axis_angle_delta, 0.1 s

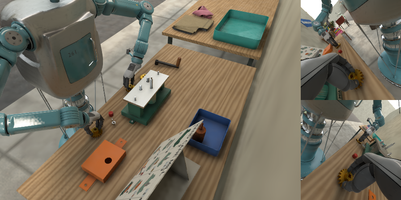R 348 -202 27, 0 0 -100, 0 100 0, 30, tips 15 23 125, 21 70 125, 4 67 126. L 314 147 27, 0 0 -100, -2 100 0, 24, tips 15 -28 124, 21 -66 125, 4 -67 125. Base. Camera 861 -609 797, -35 63 -69, 87 49 1

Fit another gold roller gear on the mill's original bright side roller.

right position: 0.0 0.0 0.0; gripper: 2.6; thumb: 0.0 0.4 0.0; index: 0.0 -0.2 0.0; middle: 0.0 -0.3 -0.1
left position: 0.0 0.0 0.0; gripper: 2.0; thumb: 0.0 -0.3 0.0; index: 0.0 0.4 0.0; middle: 0.0 -0.1 0.0
base: 0.0 0.0 0.0
